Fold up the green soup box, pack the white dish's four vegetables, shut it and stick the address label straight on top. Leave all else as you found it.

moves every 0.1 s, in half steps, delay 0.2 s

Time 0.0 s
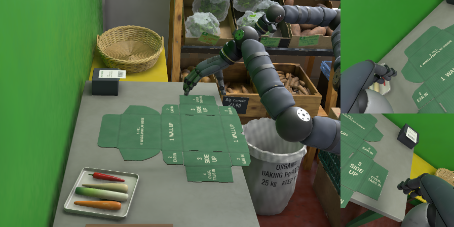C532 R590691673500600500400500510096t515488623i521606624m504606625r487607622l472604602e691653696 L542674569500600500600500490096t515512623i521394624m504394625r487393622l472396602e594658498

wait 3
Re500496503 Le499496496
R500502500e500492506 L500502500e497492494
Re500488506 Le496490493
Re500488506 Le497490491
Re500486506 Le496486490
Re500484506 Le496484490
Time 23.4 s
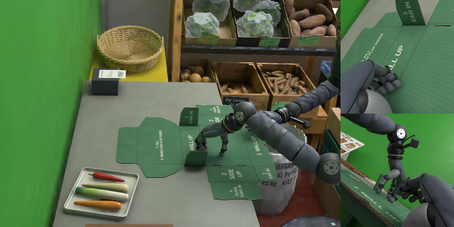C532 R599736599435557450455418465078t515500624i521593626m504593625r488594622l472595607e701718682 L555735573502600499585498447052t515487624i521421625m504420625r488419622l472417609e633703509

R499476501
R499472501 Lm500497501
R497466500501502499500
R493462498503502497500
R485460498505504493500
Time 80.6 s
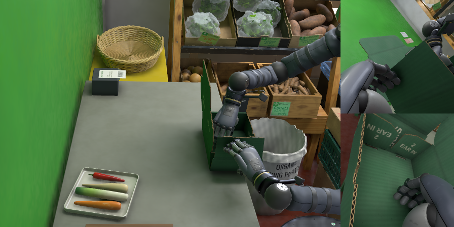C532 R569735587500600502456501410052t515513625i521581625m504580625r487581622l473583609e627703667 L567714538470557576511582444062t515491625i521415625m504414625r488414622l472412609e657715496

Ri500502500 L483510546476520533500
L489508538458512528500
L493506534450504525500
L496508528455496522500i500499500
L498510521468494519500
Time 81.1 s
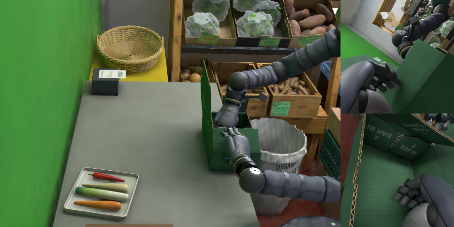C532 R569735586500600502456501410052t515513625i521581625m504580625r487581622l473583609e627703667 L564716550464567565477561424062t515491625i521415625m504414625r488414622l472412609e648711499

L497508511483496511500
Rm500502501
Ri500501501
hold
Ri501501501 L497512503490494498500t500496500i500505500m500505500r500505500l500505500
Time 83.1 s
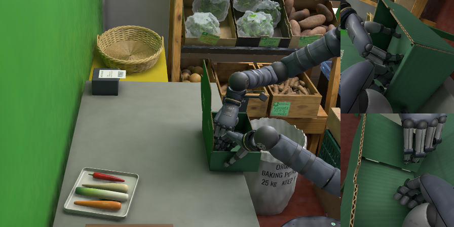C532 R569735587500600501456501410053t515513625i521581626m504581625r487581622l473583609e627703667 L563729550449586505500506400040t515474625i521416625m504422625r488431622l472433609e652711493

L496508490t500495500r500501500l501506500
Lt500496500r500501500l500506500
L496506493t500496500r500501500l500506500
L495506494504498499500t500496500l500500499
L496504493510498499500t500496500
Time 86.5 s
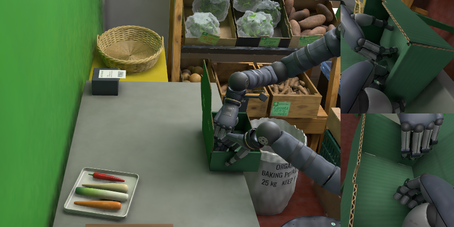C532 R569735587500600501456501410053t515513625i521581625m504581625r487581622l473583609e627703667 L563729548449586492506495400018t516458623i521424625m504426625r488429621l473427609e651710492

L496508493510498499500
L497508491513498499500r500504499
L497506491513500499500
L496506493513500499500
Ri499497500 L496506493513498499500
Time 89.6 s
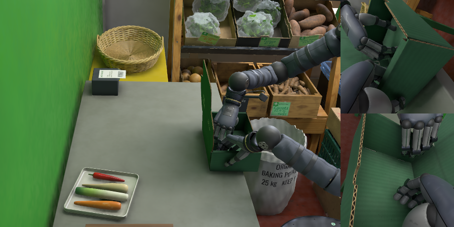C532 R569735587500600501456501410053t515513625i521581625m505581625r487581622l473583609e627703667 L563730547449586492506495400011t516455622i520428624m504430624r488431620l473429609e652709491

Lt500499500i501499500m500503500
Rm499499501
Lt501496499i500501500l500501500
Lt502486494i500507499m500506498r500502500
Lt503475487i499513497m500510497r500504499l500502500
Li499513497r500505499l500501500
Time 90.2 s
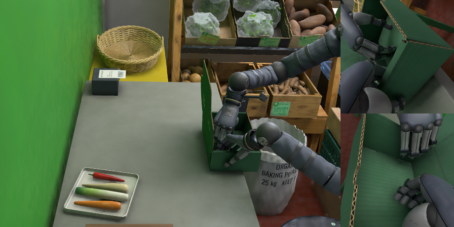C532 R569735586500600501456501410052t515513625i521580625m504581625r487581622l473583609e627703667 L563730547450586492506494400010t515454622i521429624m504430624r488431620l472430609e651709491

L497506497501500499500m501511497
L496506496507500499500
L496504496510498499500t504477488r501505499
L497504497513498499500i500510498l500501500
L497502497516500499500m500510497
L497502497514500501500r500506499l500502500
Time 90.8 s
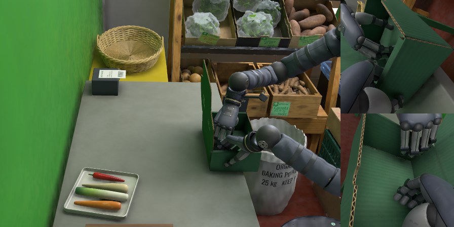C532 R569735586500600501456501410052t515513625i521580625m504580625r487581622l473583609e627703667 L563730546450586496506499400004t515452621i520432624m504432624r488432620l472430609e653710490

L497502497514498501500i500510497
L497502497514498501500
L497502497514498501500
Ri502500501 L497500497514498501500
Rm498500501 L496500498513498499500
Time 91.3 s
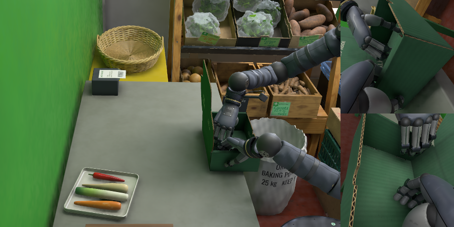C532 R569735586500600501456501410052t515513625i521580625m504580625r487581622l473583609e627703667 L563731546450586507506512401004t515452622i521433624m504432624r488431621l472429609e656711490

L496500498
L496500498506498500500
Ri501500500
hold
Rm501500500 Lt505479490r501508497l500504500
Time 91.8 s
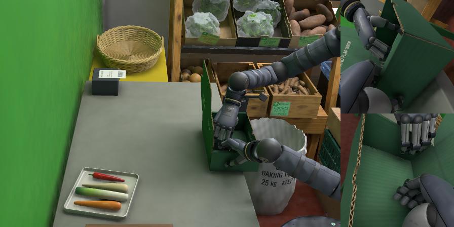C532 R569735586500600501456501410052t515513625i521580626m503580625r487581622l473583609e627703667 L563731546450586513505518402004t515452622i521434624m504432625r488430621l473427609e657712490

Ri501500500
L497500500501500501500t504482492i500507498
L503498500491506511500t504487495i500504499m500508498r500507498l499503499
L506496500481512520500t503490496i500502499m500507498r500506498
L507498502481506526500t502492497i500501499m500506498
Ri500500501 L507502505486498526500t501494498i500501500r500504499l500502500
Ri499500501 L507506505493496525500i500502500
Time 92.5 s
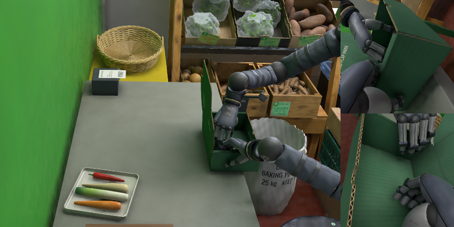C532 R568735586500600501456501410052t515513625i522580625m504580625r487581622l473583609e627703667 L563730546440580506498507400005t516452622i521432624m504432625r488432620l472430609e658712488

Rm500500501 L506510503499498520500t501494498i500502500
L503518500500500511500t501494498i500501500
L503524500m500504499
Ri499500500m501500501 L503532500
L503540500t501491497m500503500r500499501
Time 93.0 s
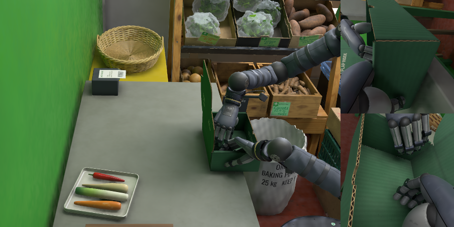C532 R569735586500600501456501410052t515513625i521580625m503580625r487581622l473583609e627703667 L564730546430571503500504400006t516454623i521432624m504433625r488433620l472431609e664714488

L501544499m500503499
L501548499
L501550499r500501500
L501550499
hold
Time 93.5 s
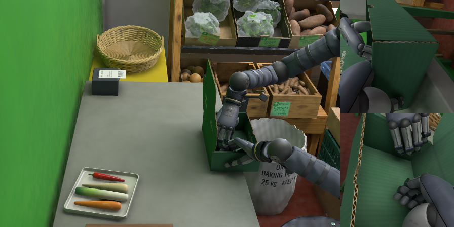C532 R569735587500600502456501410053t515513625i521581625m504581625r487581622l473583609e627703667 L564731546431572503501506400006t514454623i521432624m504433625r488432621l472431609e664714488

hold
Ri500498501m501499501 L501536499t502496499m500501500
R500526503 L504522499t501500500m500500501r500499500
Rm501499501 L504510499497502506500t500502500i500498500m500499500r500498500l500498500
Ri500499500 L501500499498502504500t500503500i500497500m500497499r500497500l500497500
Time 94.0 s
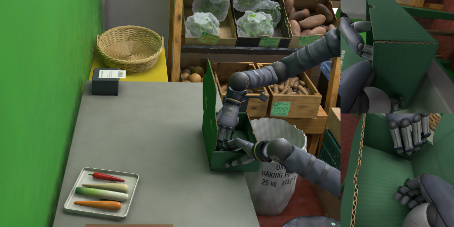C532 R569735586500600501456501410052t515513625i521580626m504580625r487581622l473583609e627703667 L564731546432573503501505400007t513454624i521432625m503432626r488432621l472431609e663714488

R504526507509500495500 L501494499499504501500t500504500i500496500m500496499r500496500l500495500e501502501
R504526507i499500500 L500486500499502496500t500513501i500492501m500492500r500492500l500492500
L498462504495498480500t501526501i500483501m500485500r500487500l500485500
L498434504493496463500t501532501i500478501m500482501r500483501l500483499
Rm501501500 L496414504492494447500t501529500i500481500m501481500r500483500l500485498
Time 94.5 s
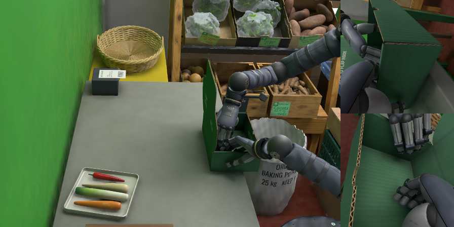C532 R569735586500600502456501410051t515513625i521580625m504579625r487581622l473583609e627703667 L565727546438578501501503400031t513468625i521422626m503423625r488422622l472421609e659712488

R503522506 L493406495491494440500m501490500r500488500l501493499
R504504507507506496500 L499410463493496454500t501509499i500498499m500498499r500496499l501500500
R503486506504514499500m500501501 L506426427498498472500i500503500m500503500r500502500l500501500
R499480499498528507500 L501452395502496487500i500505500
R496484490491544517500m499500500 L488474381504494496500i500504500l500500501
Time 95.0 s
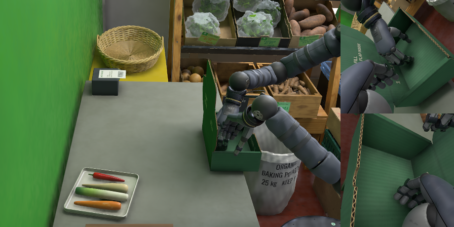C532 R569733587500600502449502414052t515513625i520580626m505581626r487581622l473583609e628703667 L567703536475597495505496400075t515497624i521406625m504408625r488407622l473408608e638695487

R495494488488552522500i501501500 L471496377507492499500l500502501
R491498487485554525500 L456508379510490502500l500501501
R489500488485554525500 L451514379508490503500l499499500
R491500487485556525500 L451514379507490502500l499497499
R492500486486556524500 L452512378507490502500
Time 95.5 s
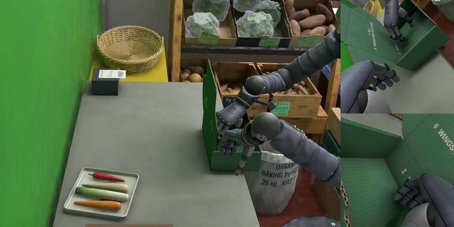C532 R566732584481598495419482444052t515513625i521580626m504581626r487581622l473583609e638713664 L558702506476597500512503401073t515497624i521409625m504409626r488408622l473409609e640688478

R491500484486556524500e540536441 L455514384508490503500
R488500484486554524500e526522446 L460512401507490502500
R483502488488548522500e519516447 L468510424504492502500
R462504497494530514500 L480504458
R442506505
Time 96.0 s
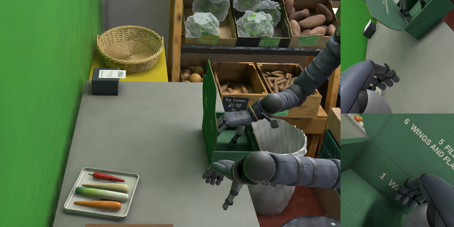C532 R562731580458591497409458492052t515513625i521581626m504581626r487581622l473583609e647721649 L547705478474597506521511403073t515497624i521409625m504409626r488408622l472408608e632675478

R424506516
R417506519
R413506521
R419504521499500501500e457472501
R448504515t500498500
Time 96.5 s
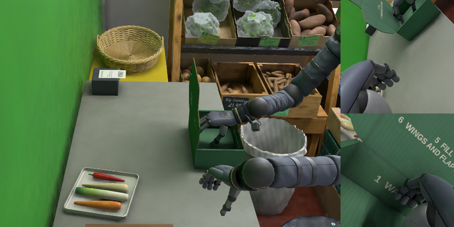C532 R543731583457590499410457497051t515514624i521581626m504580625r487581622l473583609e638716645 L546705476474596505521510403073t515497624i521409625m504409626r488408622l472408608e631673478

L499502501
hold
hold
R500504500t499497500
hold
hold
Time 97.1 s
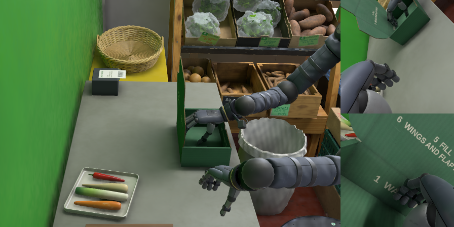C532 R536731585456590498410456497051t515514624i521581626m504580625r487581622l473583609e634714645 L546706476474596505521510403073t515497624i521409625m504409626r488408622l472408608e631673478

Rt500496500 L501498501
hold
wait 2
R466504510
R429504517
R413506521t500496501
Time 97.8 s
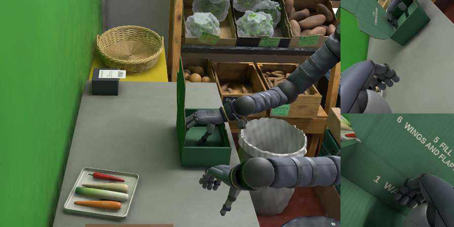C532 R534731586456590498410456497052t515514624i521581626m504580625r487581622l473583609e633713645 L546705476474596505521510403073t515497624i521409625m504409626r488408622l472408608e631673478

R414506519
R416506521500498500500
R414506522m500502500
R413506521t499496500
R423500520
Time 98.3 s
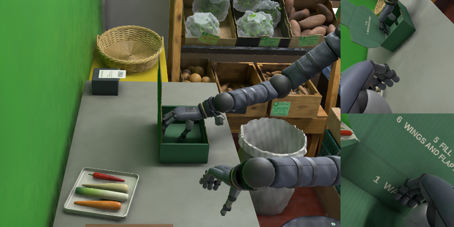C532 R513731590456590498410456497051t515513625i521581626m504579625r487581622l473583609e620701639 L547705476474596505521510403073t515497624i521409625m504409626r488408622l472408608e631673478

R468468516m500503500
R518430511e503508541
R538406514t500501500m500501500e505512555
R533400521t500503500m500499500
R531404528501498499500
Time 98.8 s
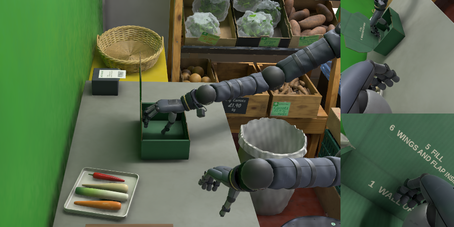C532 R506719595456590498410456497056t515510625i521581626m504582625r487581622l473583609e616695642 L546706476474596505521510403073t515497624i521409625m504409626r488408622l472408608e631673478

R538414535
R557436553500496494500
R578458569500492492500
R589476578502490490500e537516596
R592486578502490490500
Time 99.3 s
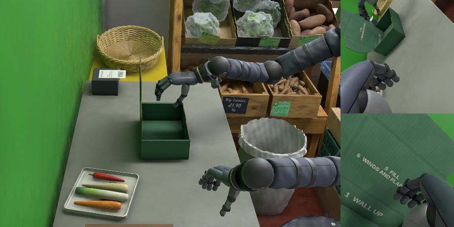C532 R519699607459591497409459493053t515513625i521581626m504581625r487581622l473583609e619697658 L546706476474596505521510403073t515497624i521409625m504409626r488408622l472408608e631673478

R592492578502492490500
R590494577502492487500
R590492577502490487500
R592492578502490490500
R593492580502490490500
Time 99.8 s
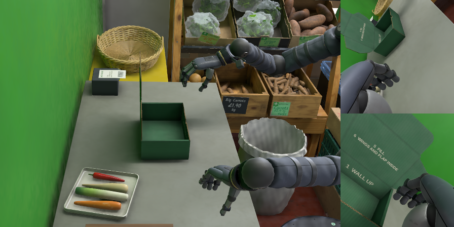C532 R544697628468594495407467485053t515513625i521581626m504581625r487581622l473583609e633699683 L546706476474596505521510403073t515497624i521409625m504409626r488408622l472408608e631673478

R593492580502490487500
R592492578502492487500
R589494576502492490500e593450588
R577494565502492490500
R558494550500494492500
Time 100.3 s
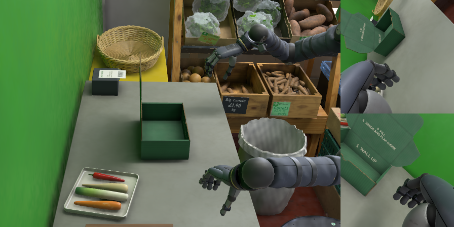C532 R569695649476597495406476477053t515513625i521581626m504581625r487581622l473583609e655691707 L546705476474596505521510403073t515497624i521409625m504409626r488408622l472408608e631673478

R531496528
hold
hold
hold
hold
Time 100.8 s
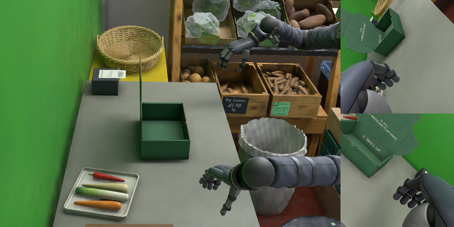C532 R577694655480598494406479475053t515513625i521581626m504581625r487581622l473583609e665685714 L546705476474596505521510403073t515497624i521409625m504409626r488408622l472408608e631673478

Lt500501501i500498501m500499500r500502500
Lt500506500i501493500m501495500r500518496l501507502
Lt500511500i502491500m501490500r501542480l504533499
Lt500512499i502491500m502487500r502547455l507552478
Lt500509498i502494499m502489499r502530452l505542455
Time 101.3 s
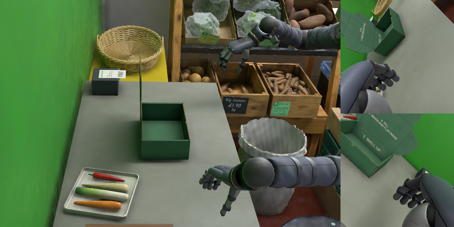C532 R577694655480598494406479475053t515513625i521581626m504581625r487581622l473583609e665685714 L546705476474596505521510403085t515503625i522403626m505404626r488430616l474420611e631673478

Li501495499r501509468l502518457
Lm500498500r501501490l500500474
Lr500500498l500499493
Lr500500498l501500498
Lr500500498l500500498
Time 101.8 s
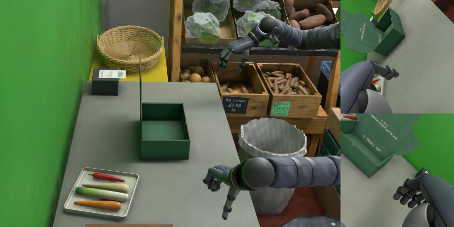C532 R577694655480598494406479475053t515513625i521581626m504581625r487581622l473583609e665685714 L546705476474596505521510403096t515512623i524396625m506394625r490460570l479461563e631673478

Rt500496501i500506501m500503501r500496499 Lr500500498
Rt500487500i501514501m501510501r501482491l502487499 Lr500500498l500500498
Rt500480499i502521499m502519501r502462470l505464487
Rt501480497i502519497m502521499r503465453l506457465
Rm501516499r502480460l504472454
Rl501491468
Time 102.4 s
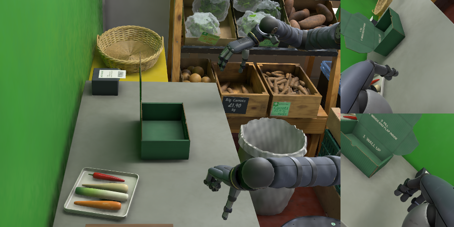C532 R577694655480598494406479475091t515494624i523601625m506599626r489544592l478547595e665685714 L546705476474596505521510403096t515512623i524396625m506394625r490460566l479461560e631673478

Rt500497500l500500486
Rr500500498
Rr500500498l501500498
Rr500500498l501500498 B505500504
Rr500500498 B516500515
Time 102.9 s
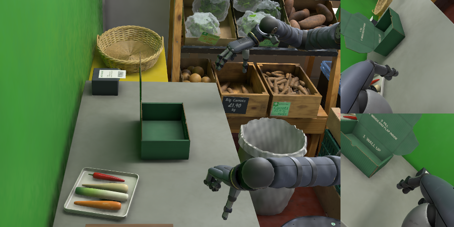C532 R577694655480598494406479475096t515487623i523606624m506607626r490540570l479538562e665685714 L546705476474596505521510403096t515512623i524396625m506394625r490460566l479461560e631673478

Rr500500498 B531501529
R490504495501498499500r500500498l500501499 L493508495 B545502541
B553502548
Rr500501499 L495506494501500499500 B555502549
B552502547
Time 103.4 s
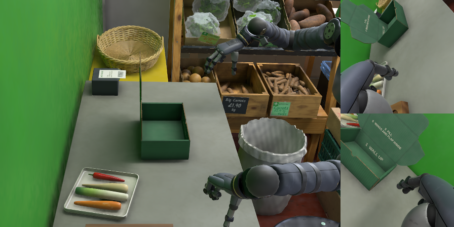C532 R557694642480598492409479465096t515487623i523606624m506607626r490540567l479538560e632684707 L543705460473596502530510405096t515512623i524396625m506394625r490460566l479461560e626673468

B544502540
B531501528
B515501513
R508496506 L504494507 B504500498
B501500484
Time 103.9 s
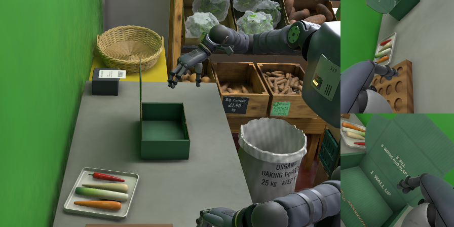C532 R526695615483598490415480452096t515488623i523606624m506607626r490540567l479539560e597684694 L539706434474597499544511411096t515512623i524396625m506394625r490460566l479461560e622673457

B503500470
L496502501 B506500457
R493504501 L490506501 B508500446
R497502503500502500500 B509500438
B509500431
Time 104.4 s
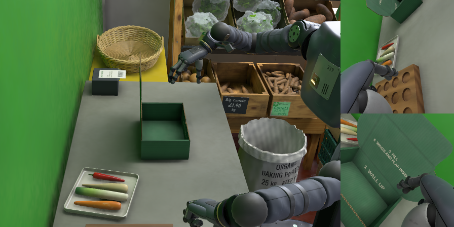C532 R530694629481598492410479461096t515488623i523606624m506607626r490540567l479539560e610684701 L524705448474596501535511407096t515512623i524396625m506394625r490460566l479461560e605673463

L503496503 B510500426
L501498501500502500500 B510500424
B510500425
R500500500 B510500429
B510500435
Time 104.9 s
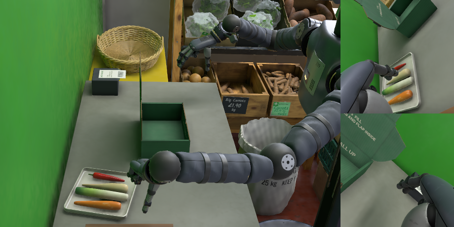C532 R544694667479598498403479489096t515488623i523606624m506607626r490540567l479539560e640684711 L486706495476597509505511401096t515512623i524396625m506394625r490460566l479461560e570673484

B508500443
B506500454
R500500497 B504500467
L502500496 B503500480
R499498496 L500500494
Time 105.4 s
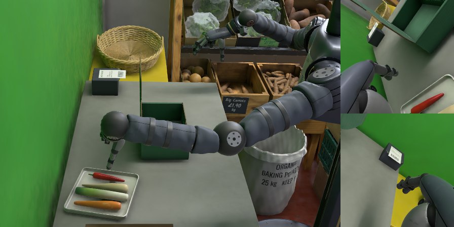C532 R560694689479598502403479508096t515488623i523606624m506607626r490540567l479539560e662684713 L469705532478597513485510402096t515512623i524396625m506394625r490460566l479461560e549673504

R497498497 L500500494500498500500
hold
hold
hold
hold
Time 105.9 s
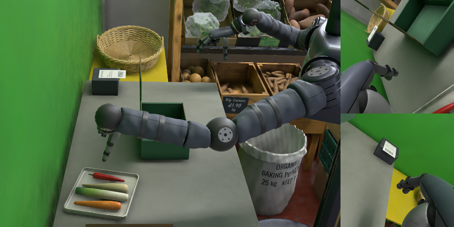C532 R561694689479598502403479510096t515488623i523606624m506607626r490540566l479539560e663684713 L468705533478597513485510402096t515512623i524396625m506394625r490460566l479461560e548673505

hold
hold
hold
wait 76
L500504500t500496502i500502501m500501500
L499508499t500484502i500510501m500510500
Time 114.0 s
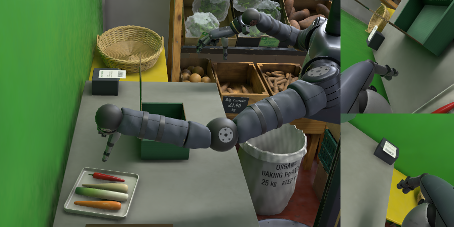C532 R561694689479598502403479510096t515488623i523606624m506607626r490540566l479539560e663684713 L468705533478597513485510402096t515512623i524396625m506394625r490460566l479461560e548673505

L499512499500500503500t500483502i500512501m500512500
L499514499t500487500i500510499m500511499
L500516497500500503500t500491499i500509499m500512499
L500518497501500504500t500489500i500510500m500512500
L500518497t500486500i500512500m500512501
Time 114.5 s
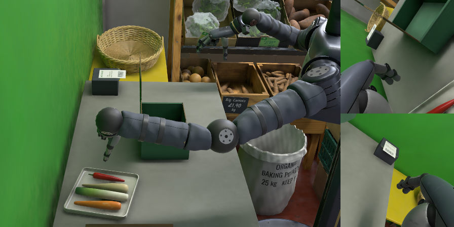C532 R561694689479598502403479510096t515488623i523606624m506607626r490540567l479539560e663684713 L467709533476596513485510402069t515494624i524411625m506408625r490460566l479461560e548674505

L497518497500498503500t500487500i500512500m500512500
L497518497501498504500t500490500i500512500m500512500
L500518497t500492500i500511500m500512500
L500518497500500503500t500499500i500502500m500501500r500500499l500500499
L499520499500500503500t500499500i500503500m500502500r500500499
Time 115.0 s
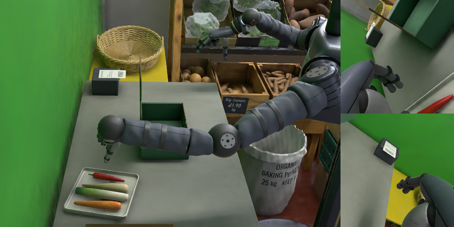C532 R561694689479598502403479510096t515488623i523606624m506607626r490540566l479539560e663684713 L467714532473595514485510402033t515477625i524429626m506428625r490460566l479461560e550678504

L499520499501500504500t500499500i500502500m500502500
L499518499t501494499i500505499m500505499r500500499l500500499
L499518496500500503500t500499500i500501500m500501500r500500501l501500500
L497516497500498503500t500495499i500502499m500502499r500499500
L499516499500498503500t500501500i500499500m500501500r500500501l500500501
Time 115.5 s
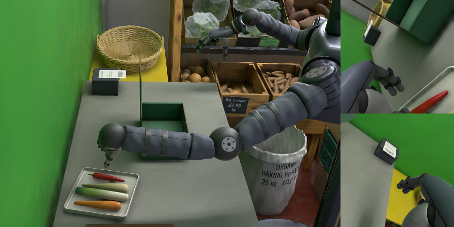C532 R561694689479598502403479510096t515488623i523606624m506607626r490540567l479539560e663684713 L466719531470594515485510402025t515473624i524433625m506432625r490460565l479461559e551680504

L500514500500500503500t500501500
L500512497500500503500
L500508497
L500504500501500501500
hold
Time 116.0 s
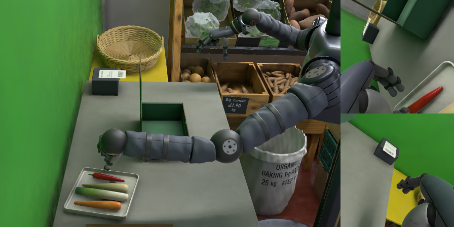C532 R561694689479598502403479510096t515488623i523606624m506607626r490540567l479539560e663684713 L466723531468594514486510402026t515473624i524433625m506433625r490460566l478461560e552682503

L500500500
hold
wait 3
L500520500
L500540500
L500546500
